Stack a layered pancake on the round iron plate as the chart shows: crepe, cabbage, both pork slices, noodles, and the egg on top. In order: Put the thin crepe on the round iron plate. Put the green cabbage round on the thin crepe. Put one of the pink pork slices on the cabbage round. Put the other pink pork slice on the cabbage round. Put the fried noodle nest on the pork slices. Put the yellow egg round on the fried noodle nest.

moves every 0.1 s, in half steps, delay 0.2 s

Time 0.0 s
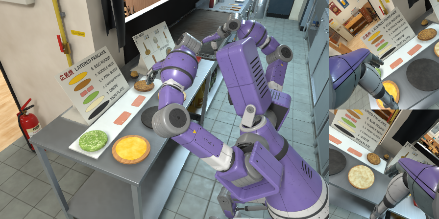C537 R561632548500600500412500548096t515488623i521606624m504606625r487607622e646620523 L502626463500600500588500452096t515512623i521394624m504394625r487393622e507613386

hold
R500496500 L500496500
R502486499e502486499 L502486499e494502512
R502472499e503472498 L502472499e491498519
R502458499e504458495 L502460499e494488519
R502450499e501452494 L502450499e499478520
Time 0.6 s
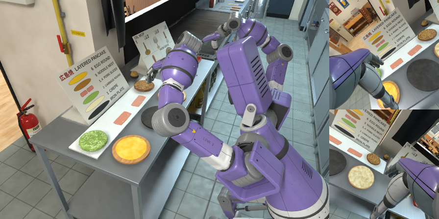C537 R562630548500600500412500548096t515488623i521606624m504606625r487607622e646619523 L502623463500600500588500452096t515512623i521394624m504394625r487393622e507613387

R500446500501500502500e500448493 L502446499501500502500e503472518
R500452500e501450494 L500452500e503470515
R500454500e501452494 L500454500e504470512
R500456500e501452494 L500454500e505466511
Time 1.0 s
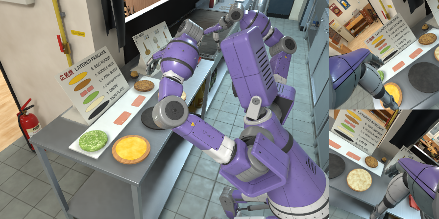C537 R562619548499600500412499548096t515488623i521606624m504606625r487607622e647609522 L502613463499600501588501452096t515512623i521394624m504394625r487393622e506609391

R500456500e499454496 L500458500e506464508
R500456500e499454496 L501458502e506462505
R500460500e500458497 L500460500e506462501
R500464500e502460499 L500462500e506464501
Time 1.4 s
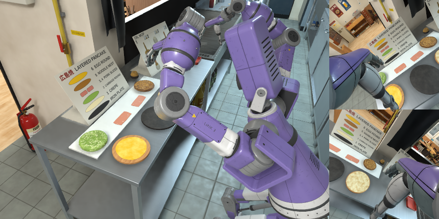C537 R562610548499600500412499548096t515488623i521606624m504606625r487607622e647599520 L502603463499600501588501452096t515512623i521394624m504394625r487393622e507602393

R500460500e502456496 L500460500e506462501
R500458500e502454496 L500460500e506462501
R500458500e500454497 L498458501e506460501
R498460501e500454497 L498460501e506460501
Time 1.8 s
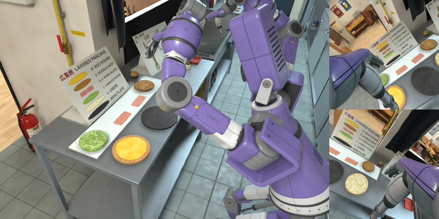C537 R562601548499600500412499548096t515488623i521606624m504606625r487607622e647590520 L502595463499600501588501452096t515512623i521394624m504394625r487393622e509594393

R498470501e503458498 L498470501e502468499
R498482501499500498500e503468500 L498482501499500498500e500478500
R498496501 L497496502
hold
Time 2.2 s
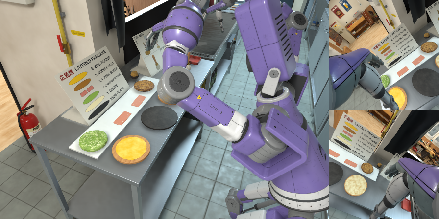C537 R562593548499600500412499548096t515488623i521606624m504606625r487607622e647579519 L502587463500600500588500452096t515512623i521394624m504394625r487393622e509585393

hold
hold
hold
R500498500
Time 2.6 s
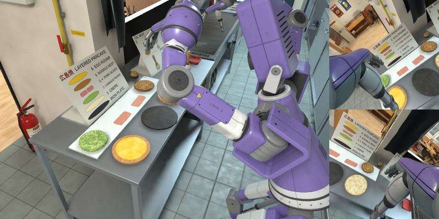C537 R561594548500600500412500548096t515488623i521606624m504606625r487607622e647578519 L501587463500600500588500452096t515512623i521394624m504394625r487393622e509585393

R504504509500502500500
R515520524500506500500
R530542545500512500500
R539566563498516501500e532554517
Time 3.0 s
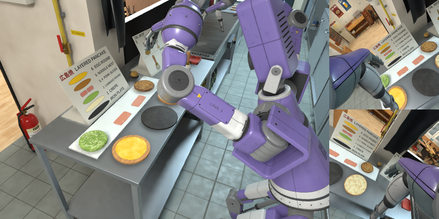C537 R563595550500600500413500549096t515488623i521606624m504606625r487607622e648580520 L501587463500600500588500452096t515512623i521394624m504394625r487393622e509585393

R545590574498520501500e534570520
R540612570500518500500e529584524
R527636559499514498500e521602527
R507654544498510497500e505612528
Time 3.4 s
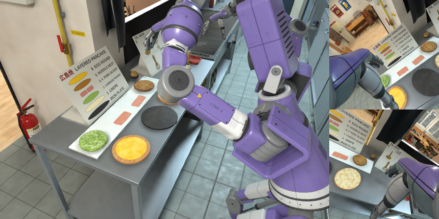C537 R570610563499600499419500559096t515488623i521606624m504606625r487607622e653590523 L502587463500600500588500452096t515512623i521394624m504394625r487393622e509585393

R478658521e493616525
R448654495500496497500 L499500498
R419638469503486500500e457610518
R403622449506482501500e445596512
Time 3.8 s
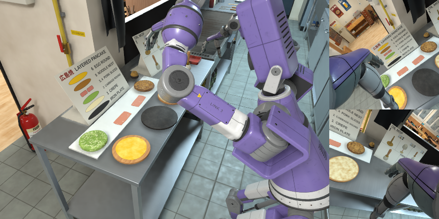C537 R569642570500600498423502563096t515488623i521606624m504606625r487607622e655613528 L502587463500600500588500452096t515512623i521394624m504394625r487393622e509585394

R394592433510478503500e437582508
R394568426511476505500e433568506 L500500500
R405546428510478507500e440552501
R424528438509482509500e450536499
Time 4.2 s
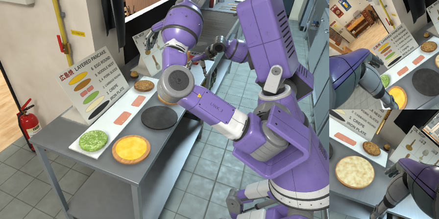C537 R549666559499600502414498552096t515488623i521606624m504606625r487607622e643635532 L502587463500600500588500452096t515512623i521394624m504394625r487393622e509585393

R445514453507486507500e464522498
R470508475
R490502490
hold
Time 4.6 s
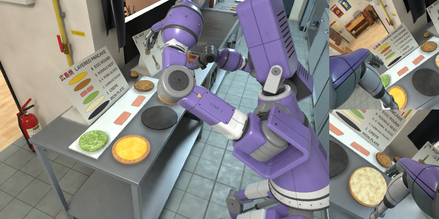C537 R534671548494600508409492541096t515488623i521606624m504606625r487607622e632643532 L502587463500600500588500452096t515512623i521394624m504394625r487393622e509585393

hold
R500500500
R500502500r500498500
R500512500t500507502i500496501m500498500
R500520500t500503501i500497501m500497500r500497500
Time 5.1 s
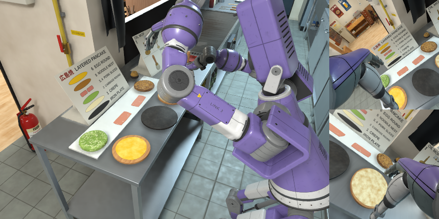C537 R533671547494600508409491541096t515488623i521606624m504606625r487607622e631644532 L502587463500600500588500452096t515512623i521394624m504394625r487393622e509585393

R500524500t500506502i500497501r500497500
R500524500500498500500t500501500m500499500
R500524500t500503500i500496500m500495500r500496500
R500524500t500506501i500496501m500498500r500495500
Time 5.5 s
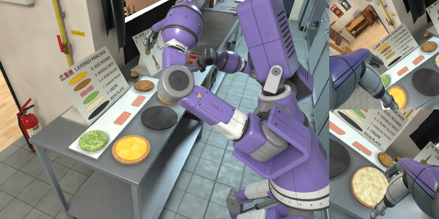C537 R533676547494600508409491541095t515493625i521602625m504604625r488603622e632645531 L502587463500600500588500452096t515512623i521394624m504394625r487393622e509585393

R499524498t500499500i500501500r500499500
R500524500t500503500i500497500m500496500r500496500
R498524501i500497499m500495500r500495500
R498524501t500506499i500494499m500495500
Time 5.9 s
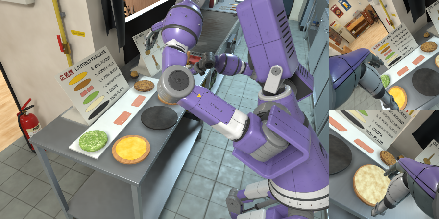C537 R533680547494600508409492540090t515496625i521600626m504601625r488599622e632647530 L502587463500600500588500452096t515512623i521394624m504394625r487393622e509585393

R500524500t500502499m500495500r500495500
R500524500t500503500i500495500m500495500r500495500
R500524500t500505500i500494500m500495500r500495500
R500522500i500494500m500495500r500495500
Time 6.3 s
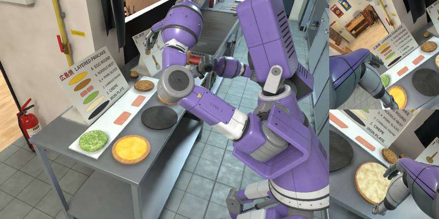C537 R533686547494600508409492540078t515501624i521593625m504594625r488592622e633649530 L502587463500600500588500452096t515512623i521394624m504394625r487393622e509585393

R500524500t500504500i500495500m500495500r500496500
R500524500t500504500i500495500m500495500r500495500
R500524500t500504500i500496500m500495500
R499524498t500504500i500497500m500495500r500497500
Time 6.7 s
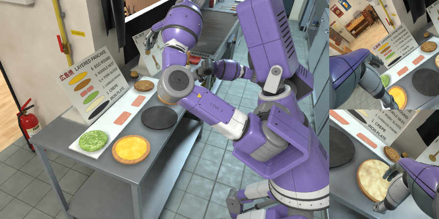C537 R533690547494600508409492540067t515506624i521587625m504589625r488587622e633650529 L502587463500600500588500452096t515512623i521394624m504394625r487393622e509585393

R499524498t500505500i500497500m500498500
R500522500t500513499i500492499m500497499
R501520502t500501500i501500500m500499500
R500518500i500502500
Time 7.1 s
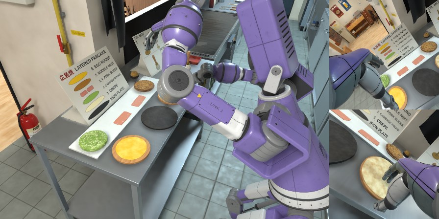C537 R533695547494600508409492540057t515510624i521582625m504583625r488583622e633652528 L502587463500600500588500452096t515512623i521394624m504394625r487393622e509585393

R500512500
hold
Ri500503501
Ri500503501
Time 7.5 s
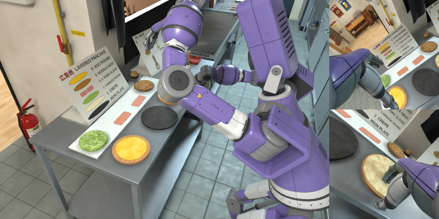C537 R533698547494599508409491540054t515512624i521580625m504582625r488583622e633653528 L502587463500600500588500452096t515512623i521394624m504394625r487393622e509585393

Rt500501500i500500501r500496500
R502506499500500500500t500506500i500498500m500498500r500493500
R504506499501500502500t500503500m500497500r500497500
R506506498501500502500t500502500i500498500m500499500r500495500
R506506498502500503500i500499500m500499500r500499500
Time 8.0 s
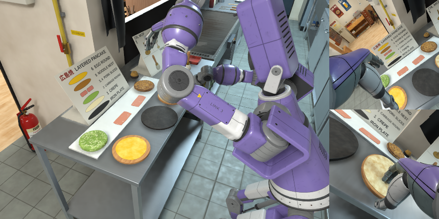C537 R533698547492599508409490540051t515515625i521579625m504581625r488578622e633653528 L502587463500600500588500452096t515512623i521394624m504394625r487393622e509585393

R506508498502500506500t500503500i500495500m500495500r500498500
R508508497504500509500t500504500i500497500m500498500r500499500
R508506497504500509500t499500500i500499500m500499500
R508506497503500508500t500504500i500495500m500495500r500496500
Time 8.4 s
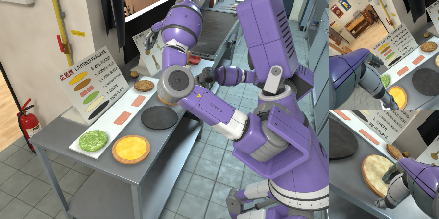C537 R533698547488599510409484539048t515516625i521579626m504579625r488576622e636653527 L502587463500600500588500452096t515512623i521394624m504394625r487393622e509585393

R506504498502500506500t500504500
R506504498502500506500t500504500i500492500m500495500r500495500
Rt500504500m500495500
R502504499501500502500t500504500i500494500m500495500r500495500
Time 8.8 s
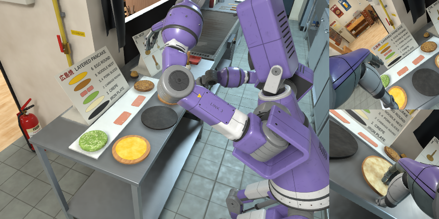C537 R534699546482597513411478539040t515520625i521576626m504575625r488572622e640652527 L502587463500600500588500452096t515512623i521394624m504394625r487393622e509585393

Rt500504500i500493500m500495500
R502502499499500498500t500504500m500494500r500496500
R500502500498500497500t500505500i500492500m500494500
R498502501497500492500t500505500i500492499m500494499r500496500
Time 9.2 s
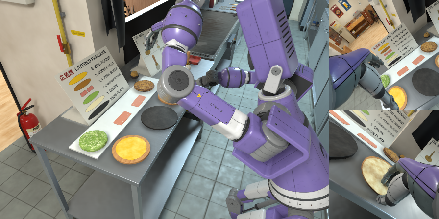C537 R534699546480597514411476539031t515525625i521571626m504571626r488567622e641652526 L502587463500600500588500452096t515512623i521394624m504394625r487393622e509585393

R497502502495500486500t500505500m500494499
R497502502492500481500t500505499i500493498m500497499r500494500
R495502503489502478500t501510497i500490497m500497499r500495500
R494502502490500475500t500506498i500492498r500496500
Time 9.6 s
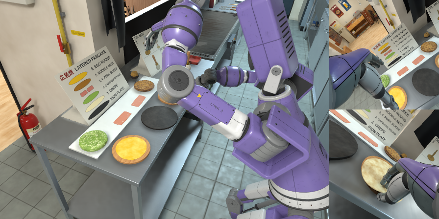C537 R534698547487599510409484539019t515531624i521566626m504563625r488562622e637652527 L502587463500600500588500452096t515512623i521394624m504394625r487393622e509585393

R494502502491500480500t500505499i500493499
R496502501494500485500t500501500i500496500
R496504501495500489500t500502499i500496499r500499500
R496504501495500489500t500503499i500496499m500498500r500498500
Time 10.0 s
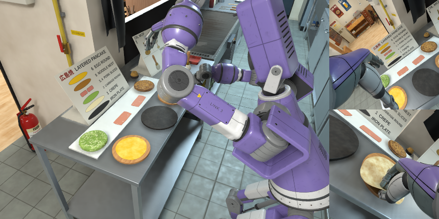C537 R533697547500600505409498540008t516538623i521559625m504561624r488558622e630653528 L502587463500600500588500452096t515512623i521394624m504394625r487393622e509585393

R496504501495500489500t500504499i500496499
R496504501497500490500t500504499i500496499m500498500
Rt500505499i500496499m500498500
Rt500506498i500496499m500498499r500499500
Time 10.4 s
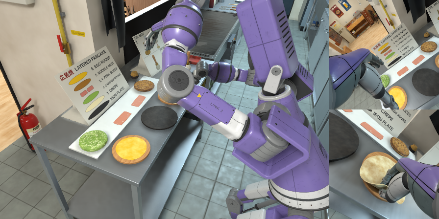C537 R532697547506600502409505540002t516541622i521556624m504560624r488556622e626653528 L502587463500600500588500452096t515512623i521394624m504394625r487393622e509585393

R500504500499500498500i500495499m500498499
R500504500r500498500
Rm500499500
Rt501507498m500499500
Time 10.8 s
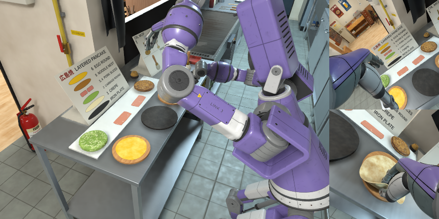C537 R532697548508600502409507540000t516541622i521555624m504557623r488555622e625653528 L502587463500600500588500452096t515512623i521394624m504394625r487393622e509585393

Ri499495498
R502502499m500499500 L497502500
R502490499r500499500 L489512491501500502500e494500477
R500474500i500494498m500499500 L477524477502500503500e486504453
R500454500501500504500t501507498e507478510 L461540459502500506500e481506425
R502438499501498509500 L450554447503500508500e478520413
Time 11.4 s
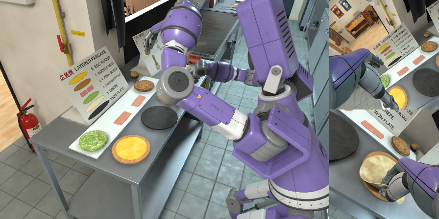C537 R532696547508600501409507540000t515542622i520556624m504556623r488553622e625653528 L500589462499600500588501452096t515512623i521394624m504394625r487393622e509585392

R503422500501500512500i500493498m500499500 L445560443505500507500e476538414
R502408499502500513500t501507497r500499500 L441566441506500508500e476556414
R502400499503500515500 L440566442506500508500e483558417
R500400497504500517500t501508497i499492497m500499500 L438568441506500508500
